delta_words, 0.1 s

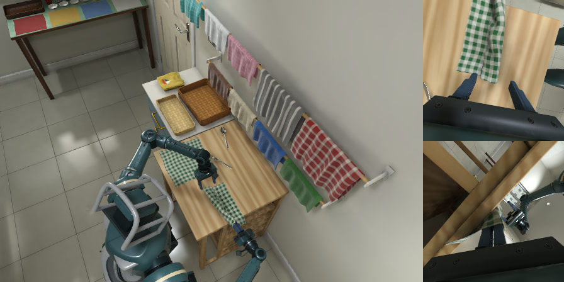R 166 1492 551, -58 0 82, -68 -55 -48, 4. L 26 1421 737, 13 96 -23, -88 1 -48, 70. Base. Camera 1510, 3 81 59, 100 -3 0

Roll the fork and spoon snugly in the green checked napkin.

R right 1 down 1 away 1 tipnear 5 tipleft 7 open 1 L right 0 B500500500
